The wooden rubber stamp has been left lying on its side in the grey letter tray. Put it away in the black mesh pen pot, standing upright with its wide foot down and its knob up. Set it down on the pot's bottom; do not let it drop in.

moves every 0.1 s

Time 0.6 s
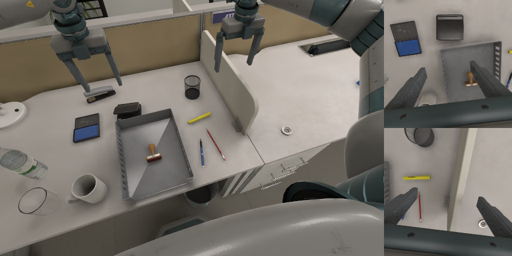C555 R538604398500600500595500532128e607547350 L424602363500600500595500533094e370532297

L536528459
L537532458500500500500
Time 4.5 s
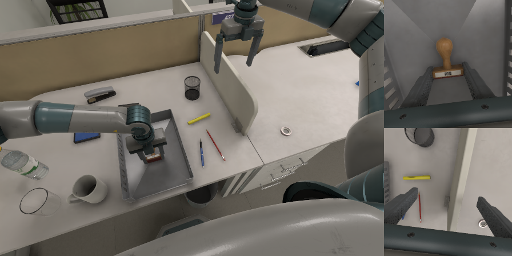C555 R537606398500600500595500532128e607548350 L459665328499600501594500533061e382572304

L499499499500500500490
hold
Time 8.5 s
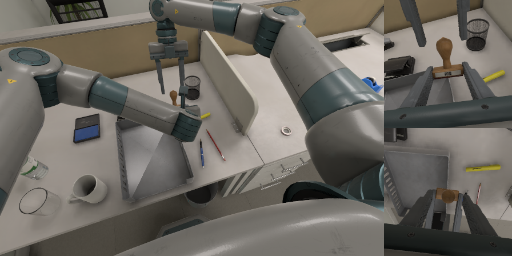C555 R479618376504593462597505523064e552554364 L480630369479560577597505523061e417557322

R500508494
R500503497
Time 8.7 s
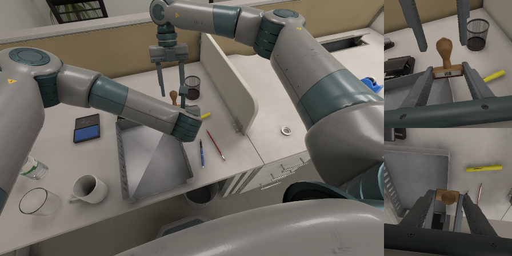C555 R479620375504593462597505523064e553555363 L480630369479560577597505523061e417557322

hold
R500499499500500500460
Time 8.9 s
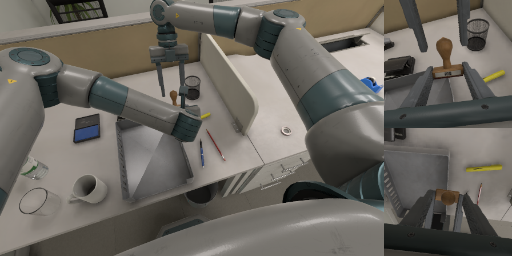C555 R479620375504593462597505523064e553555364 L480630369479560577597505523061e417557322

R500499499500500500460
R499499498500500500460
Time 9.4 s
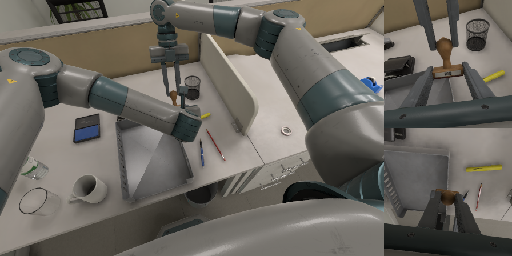C555 R479620375504593462597505523029e553555364 L480630369479560577597504523061e417557322

L500499499500500500539
hold
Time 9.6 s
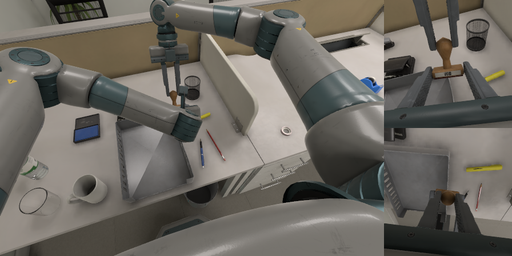C555 R479620375504593462597505523029e553555363 L480630369479560577597504523082e417557322

hold
hold
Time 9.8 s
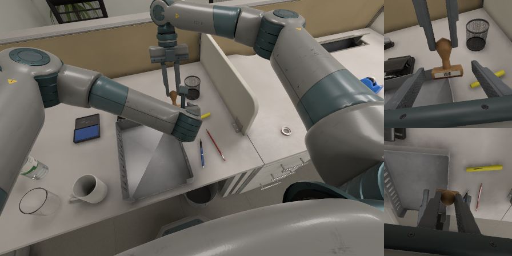C555 R479620375504593462597505523029e553555363 L480630369479560577597504523100e417557322

R501498502501500500500 L499498497
R502496508502500500500 L499495493
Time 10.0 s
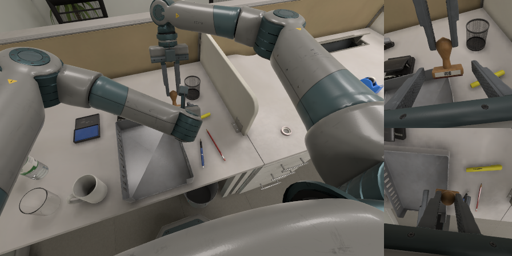C555 R479620376504593463597505523029e553555363 L480630369479560577597504523100e417557322

R506494519506500501500 L498490488e499491500
R510492531511499502500 L497483482e503476502
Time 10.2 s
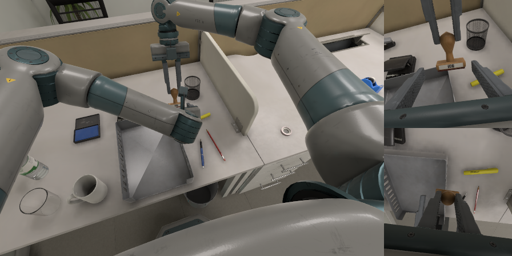C555 R481620380504594466597505523029e553555363 L480629367479560577597504523100e417557322

R514492541516499503500 L492479478e499472501
R517494548520499503500 L487476477
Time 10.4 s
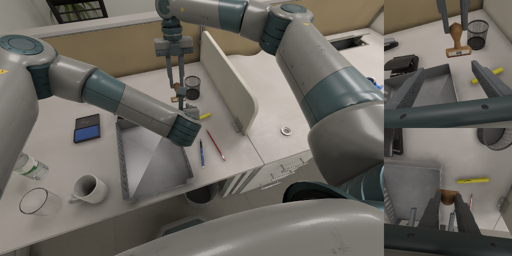C555 R482619385502596473597504524029e556552364 L479626364479560577597504523100e417551322

R518495551522499504500 L481476479e489466497
R519499552523498504500 L477478482e488463496
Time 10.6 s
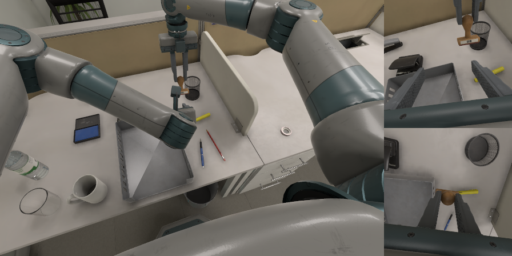C555 R485618395500599486597503525029e560550364 L476622360479560577597504523100e415546322

R520503552523498504500 L477481486e485469495
R520506552523498504500 L482486490
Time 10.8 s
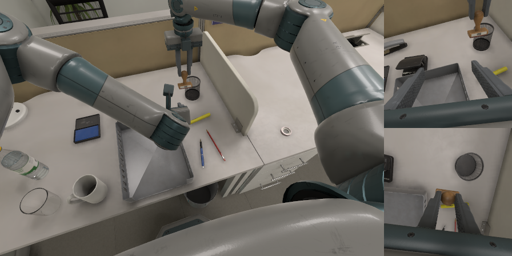C555 R490619407497600503596502527029e565550363 L471618357479560578597504523100e413540321

R519511548521499503500 L488493493
R518516544518499503500 L494496497
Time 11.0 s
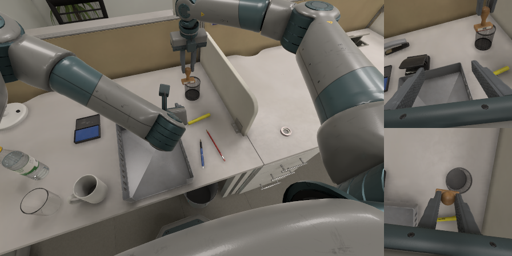C555 R492621414495599513596501528029e569551363 L470618357479560577597504523100e411538321

R515517536513499502500
R511515525508500501500
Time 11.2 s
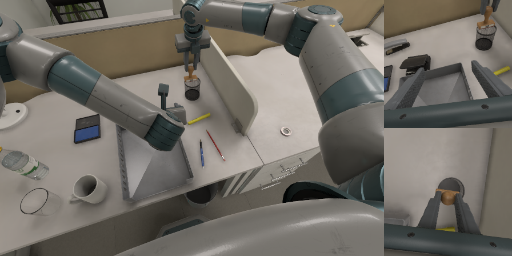C555 R496625422494597522596500529029e572553362 L469617356479560577597504523100e410538320

R506510514
R502504505502500500500
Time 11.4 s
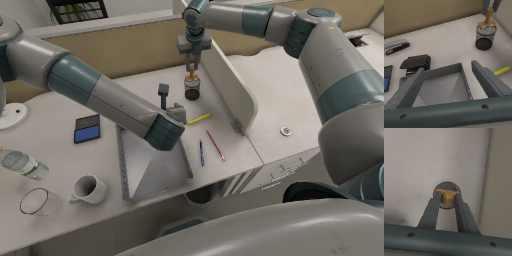C555 R497627425494597524596499528029e573554362 L469617356479560577597504523100e410538320

L499499498
hold
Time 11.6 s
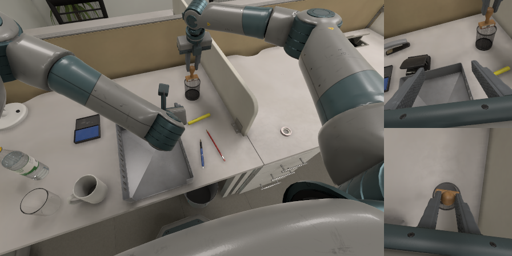C555 R497627425493597525596499529029e573554362 L469617356479560577597504523100e410538320

hold
R500499499
R500500498
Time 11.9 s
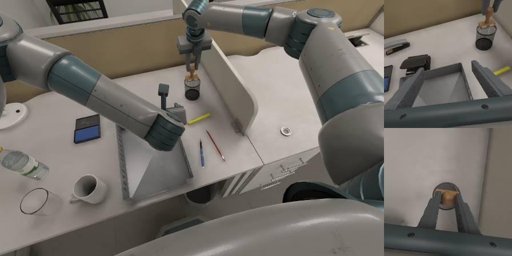C555 R497627425493597525596499529029e573554362 L469617356479560577597504523100e410538320

R501501496
R501502495
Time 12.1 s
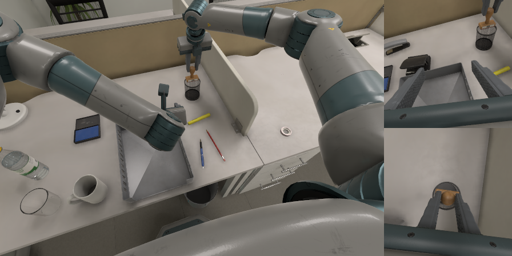C555 R497628424493597525596499529029e573554362 L469617356479560577597504523100e411538320

R502503494
R501503495
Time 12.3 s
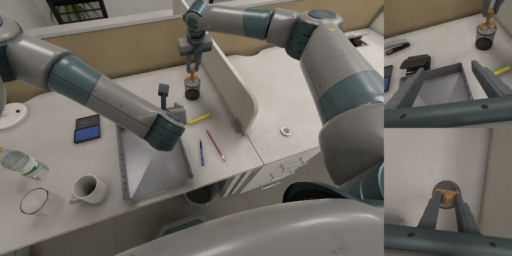C555 R498628424493597525596499529029e574555362 L469617356479560577597504523100e410538320

R501504496
R500505498
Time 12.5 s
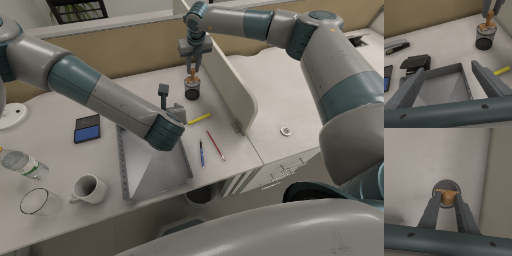C555 R498629423493597525596499529029e574555362 L469617356479560577597504523100e410538320

R499506498
R499505498
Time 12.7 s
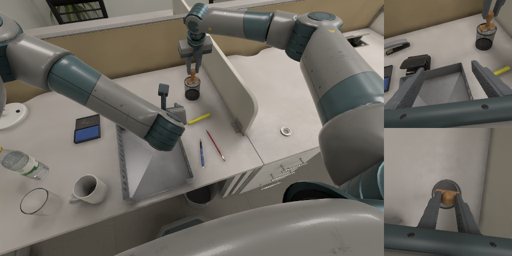C555 R498630423494597525596499529029e574556362 L469617356479560577597504523100e410538320

R500498498
hold
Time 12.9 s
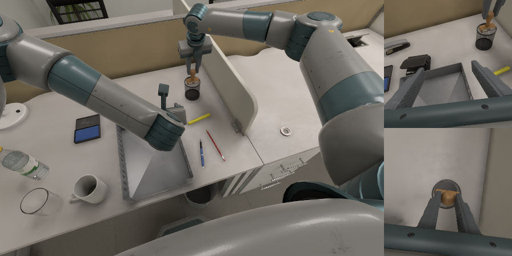C555 R498630423494597525596499529029e574556362 L469617356479560577597504523100e410538320

hold
R499499499
